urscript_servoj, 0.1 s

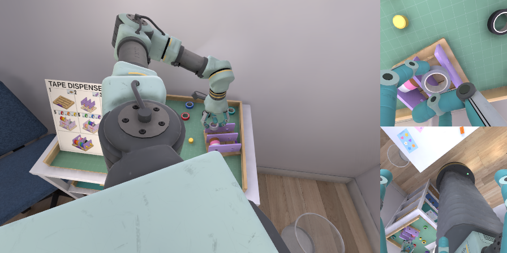R joints 160 56 -124 108 -98 134 2, 333 -332 544, 0 0 -100, -99 11 0, 142, tips 0 -82 147, 71 41 147, -71 41 147. L joints 78 87 -106 110 -122 76 78, 327 494 101, 0 -1 -100, 29 96 -1, 43, tips 0 -29 102, 27 -15 147, -27 -11 148. Torso joints 456. Base. Head 68 51. Camera 52 71 686, 23 58 -78, 93 -37 0
servoj([2.7880, 0.9815, -2.1597, 1.8832, -1.7170, 2.3452, 0.0427]) # right
rq_move(0) # right
set_thumb([0.000, -0.082, 0.147]) # right
set_index([0.071, 0.041, 0.147]) # right
set_middle([-0.071, 0.041, 0.147]) # right
servoj([1.3624, 1.5116, -1.8418, 1.9277, -2.1273, 1.3234, 1.3583]) # left
rq_move(177) # left
set_thumb([0.000, -0.029, 0.102]) # left
set_index([0.027, -0.015, 0.147]) # left
set_middle([-0.027, -0.011, 0.148]) # left
set_torso([0.456])
set_base([0.000, 0.000, 0.0000])
set_head([1.1895, 0.8915])

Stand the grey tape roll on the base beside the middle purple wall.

servoj([2.7863, 0.9816, -2.1592, 1.8837, -1.7168, 2.3437, 0.0442]) # right
servoj([1.3798, 1.4824, -1.9215, 1.8544, -2.0389, 1.2369, 1.3247]) # left
rq_move(204) # left
set_index([0.023, -0.014, 0.146]) # left
set_middle([-0.023, -0.011, 0.147]) # left
set_base([0.000, 0.000, -0.0002])
